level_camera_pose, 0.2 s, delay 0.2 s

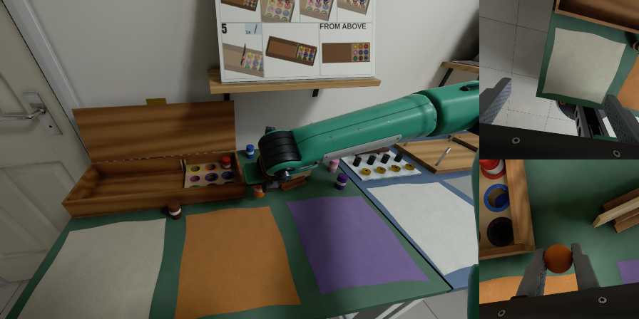R 60 392 414, -8 86 50, 99 0 16, 30. L -425 105 259, 0 100 0, 98 0 21, 110. Base. Head -12 36. Camera 463, 0 59 81, 100 0 0
R515598353492586550599500516030 L394526315500600500598500521110 B500500500 E500500

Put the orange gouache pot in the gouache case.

R505586358492586550599500516001 E501500
